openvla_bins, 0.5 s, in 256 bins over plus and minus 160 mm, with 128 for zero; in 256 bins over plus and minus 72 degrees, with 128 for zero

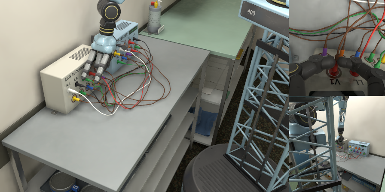R -188 -115 1341, -16 85 50, -30 44 -84, 3, tips 0 -15 158, 30 126 155, 0 11 160, -30 123 158. Base. Camera 790, 4 -82 -57

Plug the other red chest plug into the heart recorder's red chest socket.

126 126 128 128 127 129 0 128 128 128 128 128 128 128 128 128 128 128 128 128 128 128
